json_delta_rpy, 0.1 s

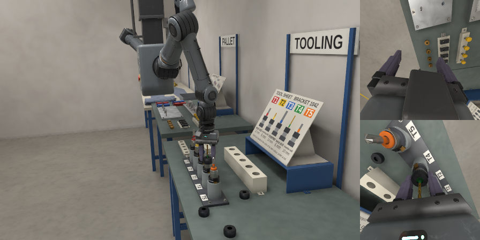R 158 -517 965, 0 0 -100, -89 45 0, 40. L 100 581 1108, 0 0 -100, 91 -41 0, 94. Base. Camera -149 -1667 1446, 16 96 -25, 98 -18 -5

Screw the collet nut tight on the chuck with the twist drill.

{"right": {"rotation": {"roll": 0.2, "pitch": 0.0, "yaw": -11.8}, "grip": 0.01}}
